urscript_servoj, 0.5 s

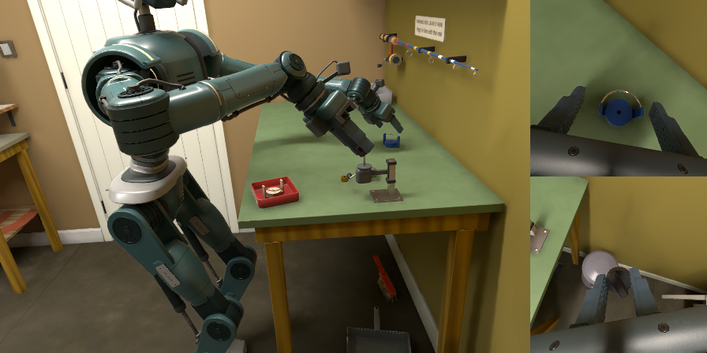R joints 90 61 -87 118 -126 71 -155, 537 -252 225, 67 -1 -75, 46 -79 42, 28. L joints 64 33 -70 65 -152 72 76, 673 346 70, 52 42 -74, 63 -77 0, 80. Torso joints 412. Base. Camera 483 -991 503, -18 90 -41, 98 15 -10
servoj([1.5629, 1.0638, -1.5187, 2.0585, -2.1918, 1.2417, -2.7129]) # right
rq_move(191) # right
servoj([1.1147, 0.5844, -1.2143, 1.1385, -2.6610, 1.2595, 1.3303]) # left
rq_move(69) # left
set_torso([0.412])
set_base([0.000, 0.000, 0.0000])

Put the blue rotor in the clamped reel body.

servoj([1.5613, 1.0645, -1.5193, 2.0579, -2.1927, 1.2399, -2.7129]) # right
rq_move(204) # right
servoj([1.1550, 0.5306, -1.2923, 1.0519, -2.6402, 1.2621, 1.4124]) # left
rq_move(80) # left
set_base([0.000, 0.000, -0.0001])
